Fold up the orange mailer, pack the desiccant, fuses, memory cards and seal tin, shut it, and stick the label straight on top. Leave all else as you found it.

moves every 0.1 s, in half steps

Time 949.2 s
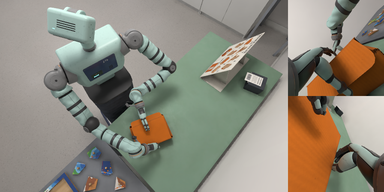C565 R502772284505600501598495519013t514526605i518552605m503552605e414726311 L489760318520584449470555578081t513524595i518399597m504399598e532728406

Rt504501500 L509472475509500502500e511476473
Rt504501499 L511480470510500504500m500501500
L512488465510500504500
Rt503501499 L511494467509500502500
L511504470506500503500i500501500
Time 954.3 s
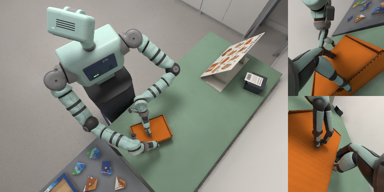C565 R501772287505600501598495518012t510527604i518552605m503552605e412728312 L491767314504599489466511593081t513515601i518412605m503411605e535716393

R500498500 L500504503497500497500t500488504
R503498494t506499500 L498498509484500494500t500488504
R504498487499502499500 L495488517475500491500t500488504
R505496483 L491482525475500491500t501489503
R504496487t501500500 L491484522481500494500
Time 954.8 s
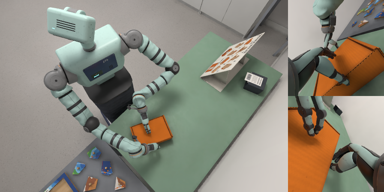C565 R503772283505600501598495517012t516526604i518551605m503552605e414726311 L491764317510596473467529590079t513503605i518412605m503411606e535720398

Rt498500500 Lt500501500
R499496499t497500500 L496496504t500507498
Lt500508498
Lt500506498
hold
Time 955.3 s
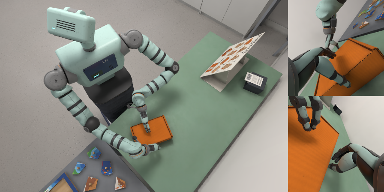C565 R503772283505600501598495517012t513526604i518551605m503552605e414725311 L490764318511595471468531589081t513509604i518412605m503411606e535721400

L499498501
hold
R496496502
hold
hold
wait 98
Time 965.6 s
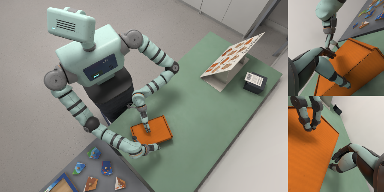C565 R503772283505600501598495517012t513526604i518551605m503552605e414725311 L490764318511595471468531589081t513510603i518412605m503411606e535721400

R494452492489490503500t500496500i500505500m500504500 L498472523500514500500e526466510
R489406479479480505500t500494500i500507500m500506500 L499448543500528500500
R487392475473478506500i500506500e492452452 L498440550500534500500
R490400478475478507500e498444455 L498444547500532500500
R491436486486486504500 L497466530500520500500
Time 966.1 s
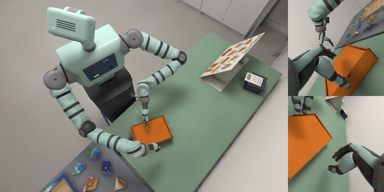C565 R501749277502598482594504534024t513521604i518558605m503558605e412717303 L490752328504595469490532594081t513510603i518412605m503411606e545707408

R494476495496496502500 L499488510
hold
L497496500
hold
hold
R496498496499502499500
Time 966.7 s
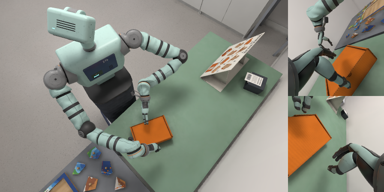C565 R500748276502598481594505534024t513521604i518558605m503558605e412716302 L490751328503595469491531595081t513510603i518412605m503411606e546705409

R488506478494506497500
R476516454487510496500
R464524430480516495500e473518497
R449530408473522494500e464526498
R428536386463526496500e452530497
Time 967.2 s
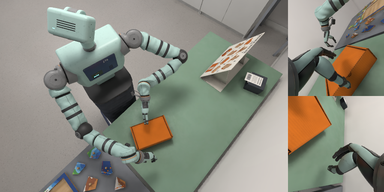C565 R493754260502594467598506521024t513521604i518558605m503558605e406720301 L490751328503595469491531595081t513510603i518412605m503411606e546705409

R404538370453526498500e441534500
R380534359445526501500e428536502
R354526357434524508500e420536506
R333514363427518515500e411538512
R317498375421512525500e405534516
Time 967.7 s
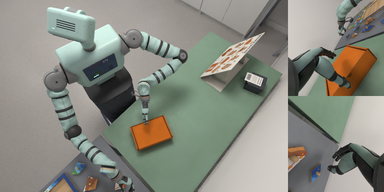C565 R462762225489569429599513497024t513521604i518558605m503558605e385729302 L490751328503595469491531595081t513510603i518412605m503411606e546705409

R311484396415506534500e401530521
R312468422416496545500e398524529
R322458450418486558500
R342456478423478568500
R364462504430470574500
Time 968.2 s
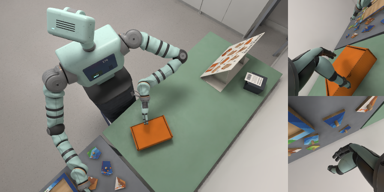C565 R409752201485487402585548480024t513521604i518558605m503558605e356734309 L490751328503595469491531595081t513510603i518412605m503411606e546705409

R385474523442464579500
R400486536453458582500
R407496546469452577500e413472537
R409504550486452566500e420462532
R413510551503458556500e429454528
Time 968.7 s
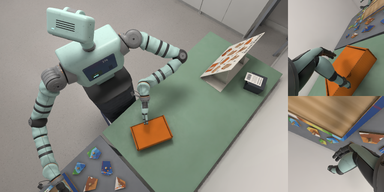C565 R382749211545463419543589483024t513521604i518558605m503558605e331727319 L490751328503595469491531595081t513510603i518412605m503411606e546705409

R422508548514464547500e440452519
R430508545519472542500e453454514
R438506539520478534500e462458509 L501498501
R449502532518484527500e472464507
R462502525514490521500e482474505
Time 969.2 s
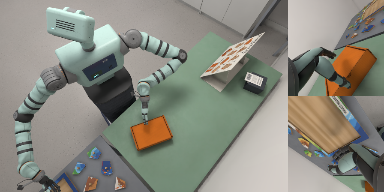C565 R365753223572497431510599506025t513521604i518558605m503558605e318715323 L490751328503595469491531595081t513510603i518412605m503411606e546705409

R475498515508494512500e490484502
R489498509503498506500
hold
hold
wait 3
R503494503
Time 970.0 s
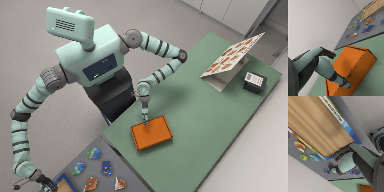C565 R362754225574504432504599510025t513521604i518558605m503558605e316713324 L490751328503595469491531595081t513510603i518412605m503411606e546705409

hold
hold
hold
hold
R502496504 B500501503
B499506513
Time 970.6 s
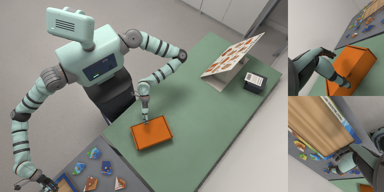C565 R363754225574503433504599510025t513521604i518558605m503558605e317713324 L490751328503595469491531595081t513510603i518412605m503411606e546705409

B498513527
B497520541
B496526554
B495531563
L502498504500502500500 B494533568
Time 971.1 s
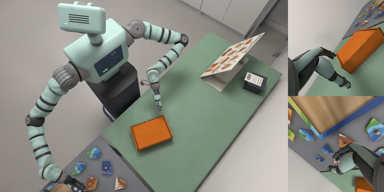C565 R402753226584504446502599510025t513521604i518558605m503558605e339713316 L510751350508595470475531592081t513510603i518412605m503411606e551705440

B494534570
B494533568
B494530563
B495526555
B497521543
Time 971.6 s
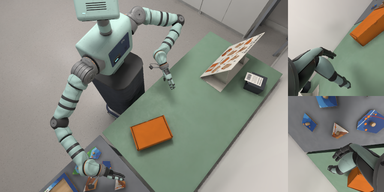C565 R461753242595503470500599510025t513521604i518558605m503558605e374713311 L532751389516595473453531582081t513510603i518412605m503411606e549705483

B498515530
B499507515
B501504509
B504508516
B508514530
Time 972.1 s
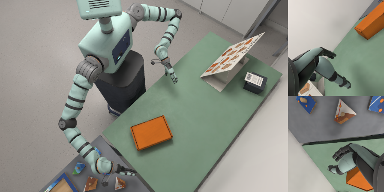C565 R476754246597503478499599511025t513521604i518558605m503558605e387713311 L537751399518595475447531579081t513510603i518412605m503411606e547705496

B511520544
B513525556
B514530564
B515532568
B515532570
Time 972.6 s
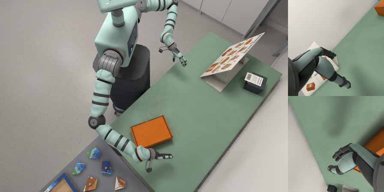C565 R532753272600504501496599510025t513521604i518558605m503558605e426713312 L555752434523595479430531564081t513510603i518412605m503411606e542704528

B515530567
B514528561
L497496500 B511524551
B509518539
B506511525
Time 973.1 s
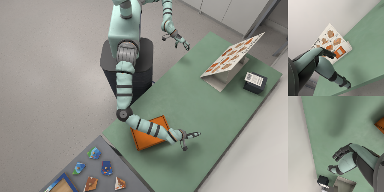C565 R572753302598504520494599509025t513521604i518558605m503558605e462713321 L563752466526595484419531549081t513510603i518412605m503411606e530705556

B503505511
B504503510
R497500494 B510505521
B517508535
B524512548
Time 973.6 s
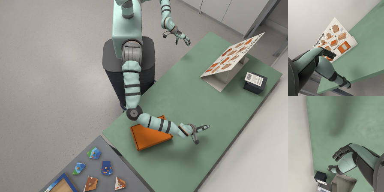C565 R589753314596503529494599509025t513521604i518558605m503558605e478713325 L566751476528595487415531542081t513510603i518412605m503411606e526705565

B529515559
B531517566
B533518569
B533518569
B531517565
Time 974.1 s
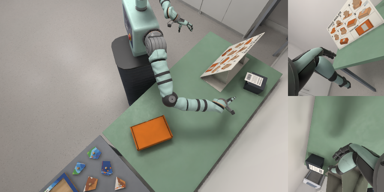C565 R634754356586504550492599507025t513521604i518558605m503558605e526713342 L574751509530595494407531521081t513510603i518412605m503411606e513704587

B527515557
B522512547
B516508534
B509505519
hold
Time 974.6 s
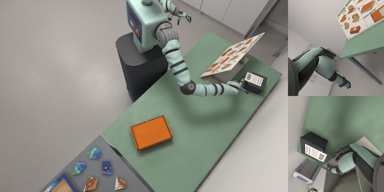C565 R658753391577504563491599505025t513521604i518558605m503558605e552713359 L574752532531595498405531506081t513510603i518412605m503411606e502705598

hold
hold
hold
hold
hold
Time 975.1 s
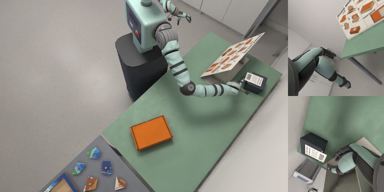C565 R658754390577504563491599506025t513521604i518558605m503558605e553713359 L574751531531595498405531506081t513510603i518412605m503411606e502705598

hold
hold
hold
hold
hold
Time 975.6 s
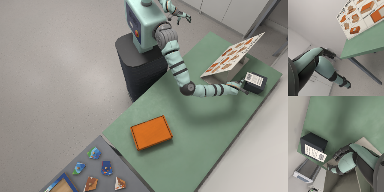C565 R657753390577503563491599506025t513521604i518558605m503558605e553713359 L574751531531595498405531506081t513510603i518412605m503411606e502705598

hold
hold
hold
hold
hold
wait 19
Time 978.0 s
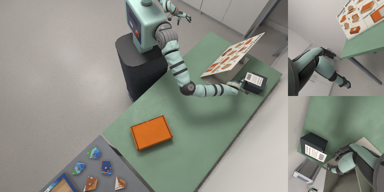C565 R657753390577503563491599506025t513521604i518558605m503558605e553713359 L574751531531595498405531506081t513510603i518412605m503411606e502705598

R513524509497500494500
R532550518494500489500
R538560521492500488500
R537558522492500490500
R538534529495500493500
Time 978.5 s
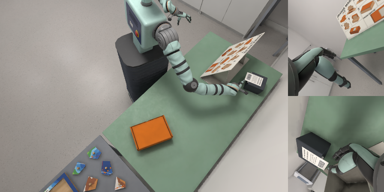C565 R667767395577500564499600501025t513521604i518558605m503558605e560722368 L574751531531595498405531506081t513510603i518412605m503411606e502705598

R539510535
R539500535
R536498532
R519498520
R505496507
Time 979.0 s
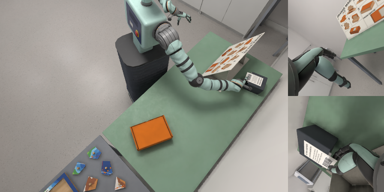C565 R675768402577500564500600500025t513521604i518558605m503558605e570723377 L574751531531595498405531506081t513510603i518412605m503411606e502705598

hold
hold
hold
hold
hold
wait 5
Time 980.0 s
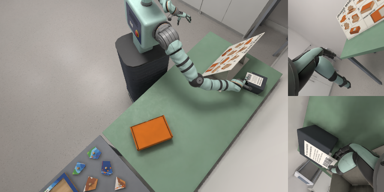C565 R675768402577500564500600500025t513521604i518558605m503558605e570723377 L574751531531595498405531506081t513510603i518412605m503411606e502705598

hold
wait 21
R502496504t500503500i500497500m500497500
R506496505t500505500i500495500m500495500
R503496506m500495500
R500496503t499504500i500495500m500494500
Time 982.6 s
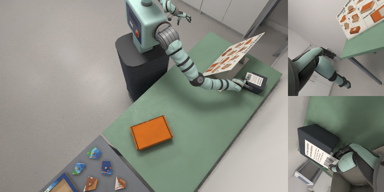C565 R676768403577500564500600500017t513524604i518554605m503554606e571723378 L574751531531595498405531506081t513510603i518412605m503411606e502705598

R499496501t499504500i500495500m500494500
R499496501t500504500i500495500m500494500
Rt500504500i500495500m500494500
R499496504t500504500i500495500m500494500
Rt500504500i500494500m500494500
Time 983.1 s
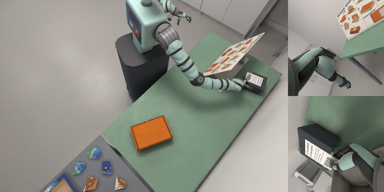C565 R677768403577500564500600500003t513530604i518546606m503545606e572723379 L574751531531595498405531506081t513510603i518412605m503411606e502705598

R499494501t500504500i500494500
Rt500504500
Rt500501500i500498499m500498499
Rt501507498i499495498m500497498
Rt501513495i499492497m500495497
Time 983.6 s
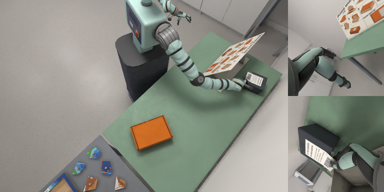C565 R677768403577500564500600500000t513531605i518541605m503541605e572723379 L574751531531595498405531506081t513510603i518412605m503411606e502705598

Rt502517493i499491496m501495497
Ri499492496
Rt502518493i499490496m501494498
hold
Rt501517493
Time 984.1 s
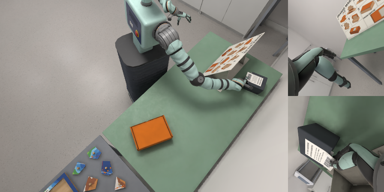C565 R677768403577500564500600500000t514533604i520540605m504540606e572723379 L574751531531595498405531506081t513510603i518412605m503411606e502705598

hold
hold
hold
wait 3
R497494500500500500500
R489484503502500504500
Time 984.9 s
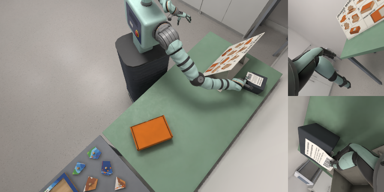C565 R677767403577500564499600500000t513533605i520540605m504541606e572723379 L574751531531595498405531506081t513510603i518412605m503411606e502705598

R481470507505500510500t502517493i497492496m500493496
R478454504511500518500
R479442497514500521500
R469442478511500518500
R460446458506498511500
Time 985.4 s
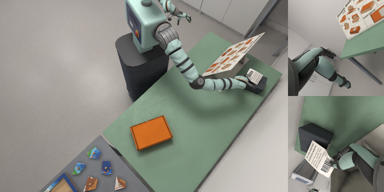C565 R670755400577507563484598509000t513533604i519540605m504540606e568715369 L574751531531595498405531506081t513510603i518412605m503411606e502705598

R449452443503498503500e454474453
R447460439498498496500e445482456
R464476462
R487490488
hold
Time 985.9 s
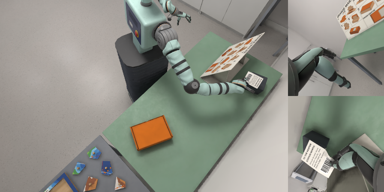C565 R662749390577506564485598508000t513533604i519540605m504540606e559710360 L574751531531595498405531506081t513510603i518412605m503411606e502705598

hold
hold
hold
R494496497
hold
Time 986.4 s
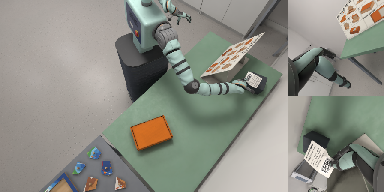C565 R662749390576506564485598509000t513533604i519540605m504540606e558710360 L574751531531595498405531506081t513510603i518412605m503411606e502705598

hold
hold
hold
hold
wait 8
Rt503518493i498492497m500493496
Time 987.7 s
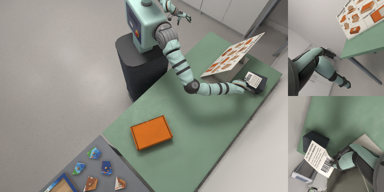C565 R662749390576506564485598509000t513533604i519541605m504540606e558710360 L574751531531595498405531506081t513510603i518412605m503411606e502705598

hold
B499499497
Ri498490496m502493496 B493497486
B485494471
R491494495 B477491457
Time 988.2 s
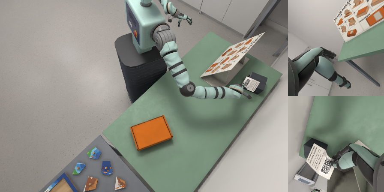C565 R654749377580507559485598509000t514534604i520541605m506540606e551710354 L575752523530595496406531512081t513510603i518412605m503411606e505705595

B471488445
B467486437
B465486433
B465486433
B467487436
